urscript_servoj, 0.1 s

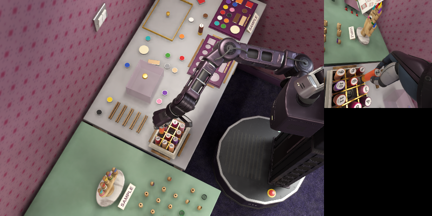R joints 105 0 -105 73 -100 54 -128, 565 156 157, 0 0 -100, 87 49 0, 11, tips 13 22 104, 13 54 106, 6 37 57, -8 35 50, -18 34 46. Torso joints 547. Base. Camera 474 688 1801, 6 -35 -94, -98 -21 2
servoj([1.8282, 0.0044, -1.8330, 1.2826, -1.7438, 0.9456, -2.2389])
rq_move(221)
set_thumb([0.013, 0.022, 0.104])
set_index([0.013, 0.054, 0.106])
set_middle([0.006, 0.037, 0.057])
set_ring([-0.008, 0.035, 0.050])
set_little([-0.018, 0.034, 0.046])
set_torso([0.547])
set_base([0.000, 0.000, 0.0000])

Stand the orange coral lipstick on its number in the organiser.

servoj([1.8280, 0.0035, -1.8332, 1.2822, -1.7445, 0.9455, -2.2376])
rq_move(255)
set_thumb([0.013, 0.026, 0.103])
set_index([0.013, 0.049, 0.105])
set_base([0.000, 0.000, 0.0001])
